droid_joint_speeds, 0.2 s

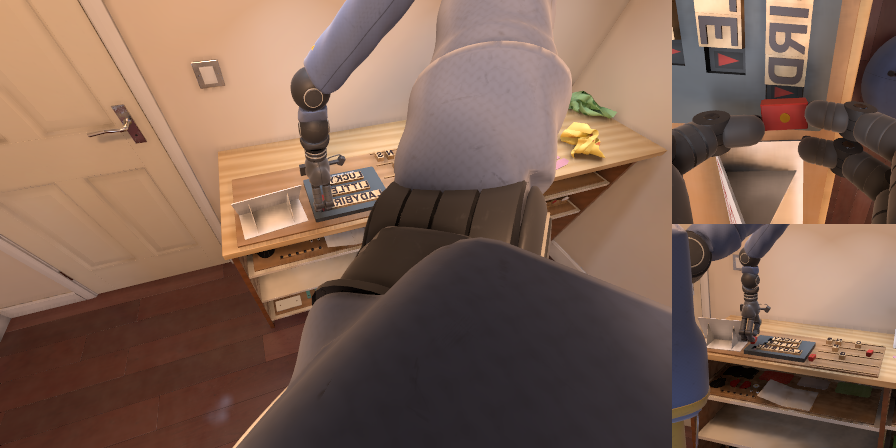R joints -24 122 -14 129 -41 -1 -6, 458 -570 69, 0 -1 -100, -74 67 -1, 27, tips 0 -26 158, 15 25 160, -15 22 159. Torso joints 740. Base. Head -59 51. Camera 95 -73 709, 32 -54 -78, -86 -52 0

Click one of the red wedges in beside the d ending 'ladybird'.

[-0.20, -0.07, 0.12, -0.05, 0.02, -0.09, -0.01, 0.84, 0.000, 0.000, 0.000, 0.000, 0.000, 0.000, 0.000, 0.000, 0.000, 0.000, 0.000, 0.000, 0.00, 0.00, 0.00]
